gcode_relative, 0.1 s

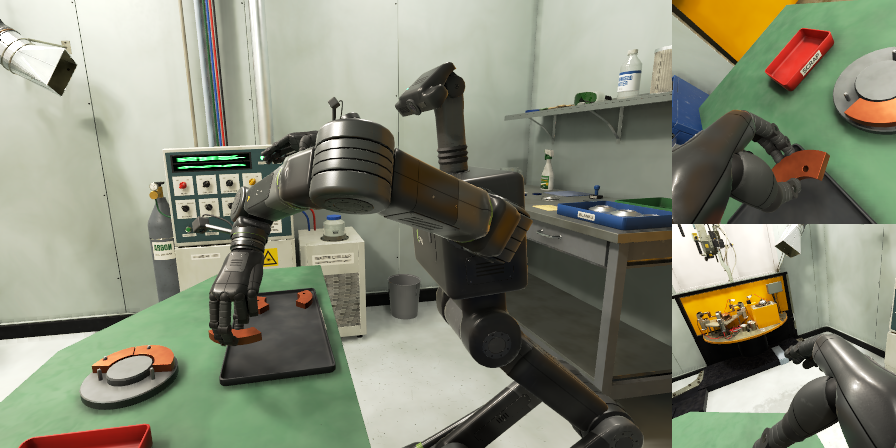R 436 -206 339, 62 52 -59, 76 -60 27, 96, tips 15 -12 123, 21 106 124, 4 106 125, -13 107 122, -28 104 102. L 495 244 67, 0 0 -100, -21 -98 0, 24, tips 15 -26 124, 24 -65 126, 6 -65 125, -10 -41 58, -21 -40 53. Base. Camera 339 839 371, -4 -98 -21, -100 5 -4

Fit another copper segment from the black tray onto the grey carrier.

T2 G91 G1 X20.5 Y5.6 Z-0.3 A0.1 B0.0 C-2.9 S9.2
T2 M100 (ring) -0.4 -0.9 -1.1
